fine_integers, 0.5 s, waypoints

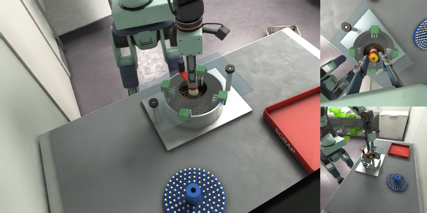R 502 148 1019, 0 0 -100, 99 -17 0, 38. Base. Camera 1020 76 1578, -60 -5 -80, 11 98 -14
50209,14795,101911,-24005,-20236,34,3763,0,0,0

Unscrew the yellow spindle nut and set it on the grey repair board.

50168,14757,101897,-27672,-14845,36,1872,-5,-7,0
